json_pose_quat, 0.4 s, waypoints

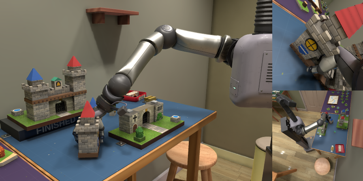R 571 93 22, 1 -4 -100, 95 31 0, 50, tips 14 6 105, 17 69 105, 3 68 105, -11 67 102. Base. Camera 344 741 352, 12 -96 -24, -99 -12 0
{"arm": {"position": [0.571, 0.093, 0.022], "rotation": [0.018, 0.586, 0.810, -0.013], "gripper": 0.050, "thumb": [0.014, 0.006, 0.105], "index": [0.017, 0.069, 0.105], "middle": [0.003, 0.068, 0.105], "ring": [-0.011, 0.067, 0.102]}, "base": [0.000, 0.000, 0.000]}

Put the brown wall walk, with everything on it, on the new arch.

{"arm": {"position": [0.559, 0.079, 0.097], "rotation": [0.019, 0.618, 0.786, -0.016], "gripper": 0.035, "thumb": [0.013, 0.043, 0.096], "index": [0.017, 0.047, 0.101], "middle": [0.003, 0.057, 0.103], "ring": [-0.010, 0.061, 0.101]}}
